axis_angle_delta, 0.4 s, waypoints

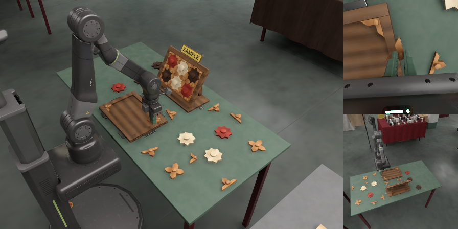R 389 -79 85, 0 0 -100, -9 -100 0, 11. Base. Camera -176 -945 1061, 46 58 -67, 79 -62 0

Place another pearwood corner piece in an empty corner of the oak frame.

position: -8.5 4.0 -1.4; rotation: 0.01 0.03 -1.00 5.5; gripper: 0.0
base: 0.0 0.0 0.0
